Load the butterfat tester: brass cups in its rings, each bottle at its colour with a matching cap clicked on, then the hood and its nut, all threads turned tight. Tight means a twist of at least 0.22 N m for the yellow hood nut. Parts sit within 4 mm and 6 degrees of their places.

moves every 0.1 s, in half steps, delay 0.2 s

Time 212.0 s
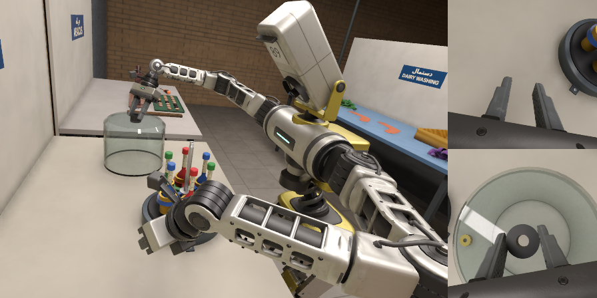C523 R425590513477587457412500548041e509551552 L479603361454577544569500572030e572560312

R534424454497500501500e508482502
R536428449
R537430447
R537430447
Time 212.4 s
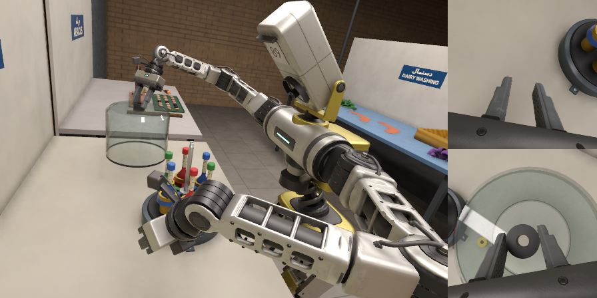C523 R432575504476587456412500548041e510547552 L479603361453577544569500572030e572560312

R537430447
R537430447
R537430447
R536432449500500500500
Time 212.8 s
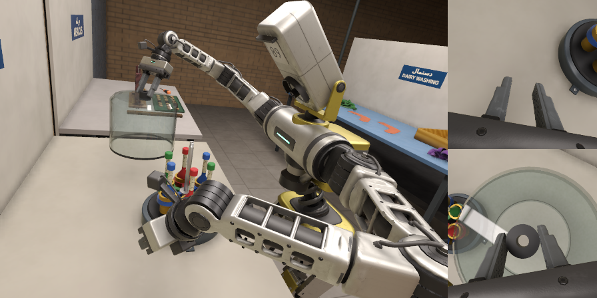C523 R440560493476587456412500548041e510542550 L479603361453577544569500572030e572560312

R536430449e497458479
R537430447e500456478
R536430449e497458474
R536432449499498502500e498460472
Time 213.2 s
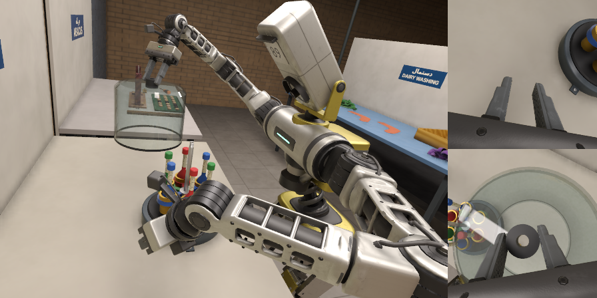C523 R448546481476587457412500548041e508533545 L479603361453577544569500572030e572560312

R537432447499496502500e498458468
R541434444499494502500e499458466
R544436443499494502500e500458464
R546444443500490500500e501462462
